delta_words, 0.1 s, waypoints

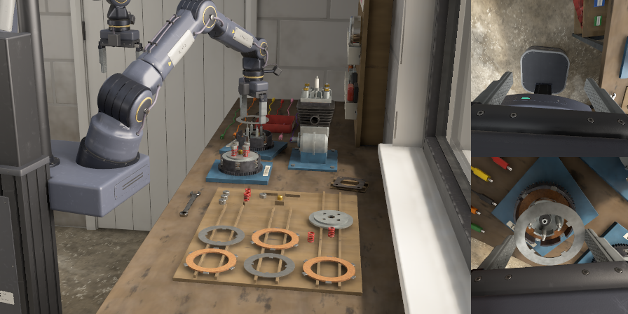R 58 547 2090, 0 100 -1, 50 -1 -86, 106. L -347 378 1997, 0 100 0, 94 0 -33, 110. Base. Camera 668, 0 31 95, 100 0 0

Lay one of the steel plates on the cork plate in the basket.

R right 7 down 6 away 13 tipaway 0 close 10 L near 1 B500500500
